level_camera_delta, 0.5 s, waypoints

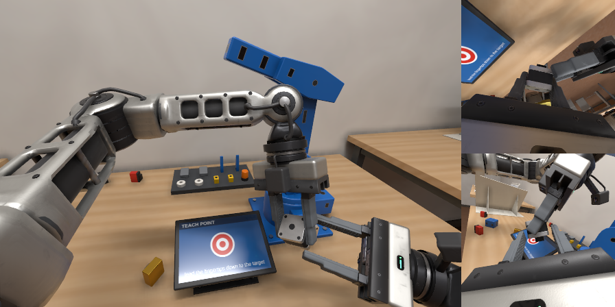R 137 264 243, -91 -8 41, 39 -49 78, 52. L 107 262 252, 12 91 -40, 72 -36 -59, 42. Base. Head 35 25. Camera 442, 0 42 91, 100 0 0

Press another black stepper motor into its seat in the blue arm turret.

R650502520472554501500 L505506516507497497488 B500500500
